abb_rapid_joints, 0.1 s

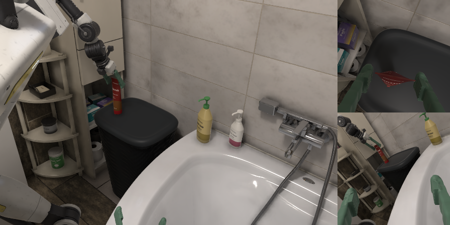R joints 57 46 -62 94 -29 39 -135, 431 -80 163, -1 100 -7, 93 -2 -37, 124. L joints 64 113 -81 121 -23 -32 -30, 296 743 206, 27 42 -87, 84 -55 -1, 73. Torso joints 319. Camera 451 -680 892, 7 85 -52, 100 -7 3
T_ROB_R: MoveAbsJ [57.1,45.9,-61.8,93.9,-29.0,38.9,-134.9], vmax, fine, tool0;
T_ROB_R: g_MoveTo 124.0;
T_ROB_L: MoveAbsJ [63.8,112.8,-81.4,121.3,-22.6,-31.7,-30.0], vmax, fine, tool0;
T_ROB_L: g_MoveTo 72.9;
Set_torso [319.1];

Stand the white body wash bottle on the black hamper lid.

T_ROB_L: g_MoveTo 90.5;
